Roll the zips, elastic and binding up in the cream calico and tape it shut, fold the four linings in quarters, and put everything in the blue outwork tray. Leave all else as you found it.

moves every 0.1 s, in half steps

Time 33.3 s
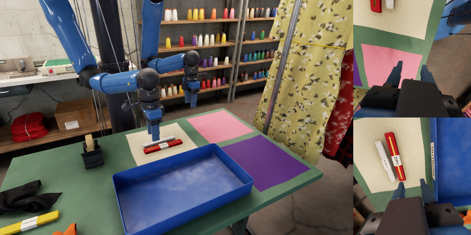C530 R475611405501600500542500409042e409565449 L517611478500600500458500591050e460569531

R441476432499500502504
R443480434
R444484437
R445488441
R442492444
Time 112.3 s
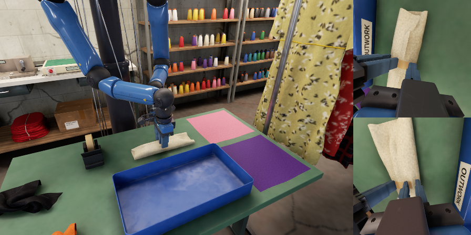C530 R485631420494599511542513410019e417565450 L479634433507589455457543579000e478573539

R502482492502500501500 L495476522
R504480493 L499470523
R504486495502500501508 L504470520
R501492498 L515472519506500500500
R500498500500500500515 L528476519513500500500
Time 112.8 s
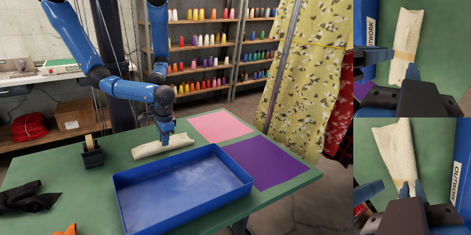C530 R486628419494599513542514410019e419564448 L481626439507591458457541581000e477571544

L543478524515502500500
R500500500500500500519 L556480528515502500500
L565482533515500500500
R499500502500500500511 L569482536515500500500
R499500502498500499500 L570486538515502500500
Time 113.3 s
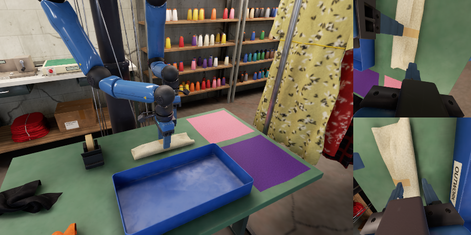C530 R486628419494599512542514410051e418564449 L497621448506595471458529586000e469572541

R499500502494500498511 L569490536515502500510
R496498505493500496500 L567492533515500500509
R495496509493500496510 L566494529515500500515
R494496513494500498500 L565496526515500500500
R493496515494500498511 L568498523515500500512
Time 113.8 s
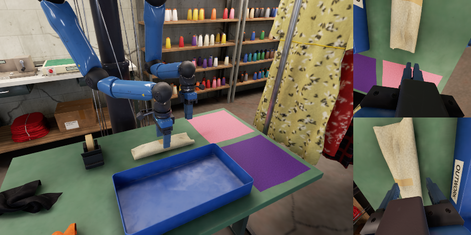C530 R484627421497600506542507409079e415567452 L516619456504598483458517589008e466574531

R492496519493500496500 L573498522514500502500
R492496520493500496511 L573496520514500502522
R491496522494500498500 L573498520515500500500
R492496520494500498500 L569498519513500500500
R494498513 L543498511
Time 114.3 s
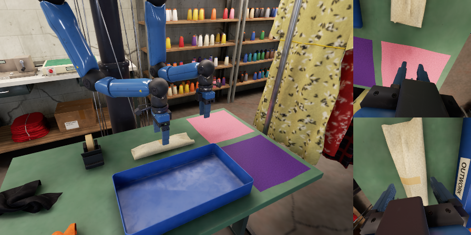C530 R482626427500600500542500409094e409570457 L535618462502600495458506591030e474576517

hold
L500500500
hold
R500502500
R501514498
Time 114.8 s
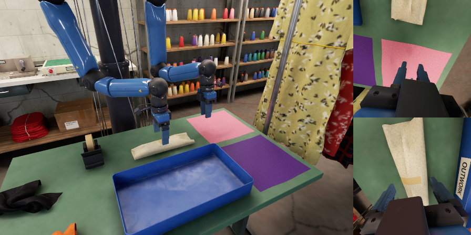C530 R482627427500600500542500409094e408570457 L536619462503600495458506591030e475576516

R501528498
R501532498
R501528498
R501526498
R500524500
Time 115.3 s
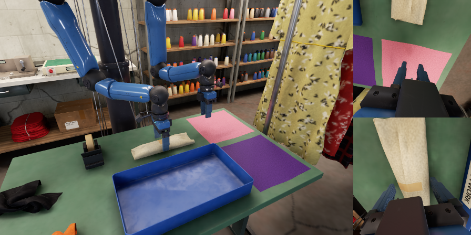C530 R482635426500600500542501409094e409570457 L536619462503600495458506591030e475576516

R500520500
R500516500
R500510500
hold
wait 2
R500500500500500500497
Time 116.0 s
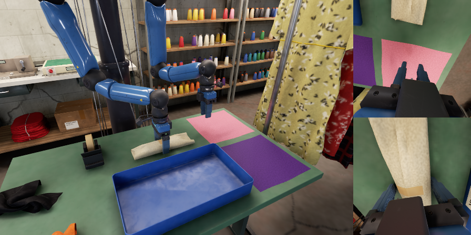C530 R482638426500600500542501409094e409570457 L536619462503600495458506591030e475576516

hold
hold
hold
R500498500500500500497
hold
R499500502500500500497
